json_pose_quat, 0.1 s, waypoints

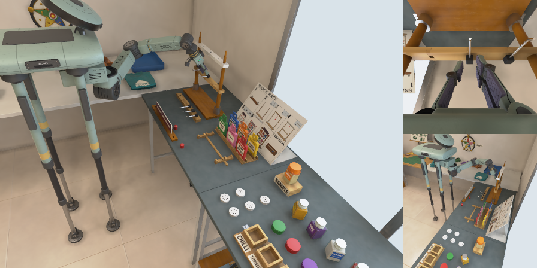R 846 55 1044, 58 1 -82, 0 100 1, 28. Base. Camera 86 -1321 1772, 39 68 -62, 90 -43 9
{"arm": {"position": [0.846, 0.055, 1.044], "rotation": [0.303, 0.000, 0.953, 0.003], "gripper": 0.028}, "base": [0.000, 0.000, 0.000]}

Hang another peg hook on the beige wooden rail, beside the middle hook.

{"arm": {"position": [0.802, 0.032, 1.052], "rotation": [0.303, -0.003, 0.953, -0.002], "gripper": 0.036}}
